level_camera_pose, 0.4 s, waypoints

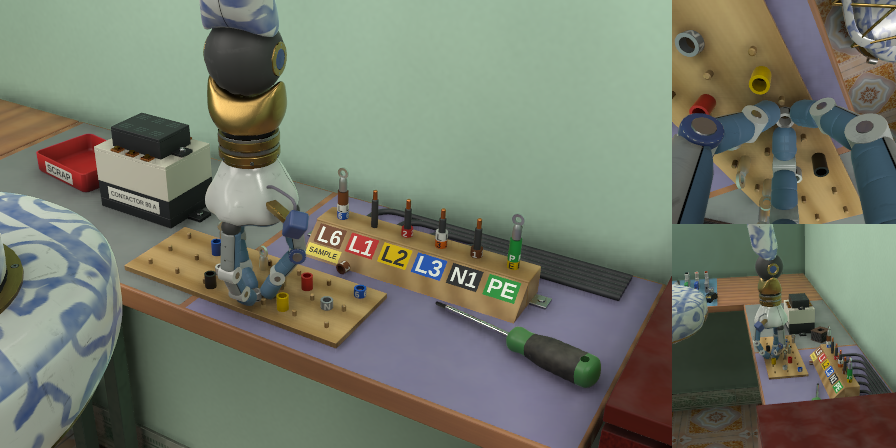R -81 504 781, 0 100 0, -100 0 -3, 10, tips 0 -12 147, 12 7 147, -11 7 147. Base. Camera 1243, 0 48 88, 100 -1 0
R480626445500600500400500497010t500500500i500500500m500500500 B500500500

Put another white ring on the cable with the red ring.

R480626445500600500400500497008t500501499i499499499m500499498
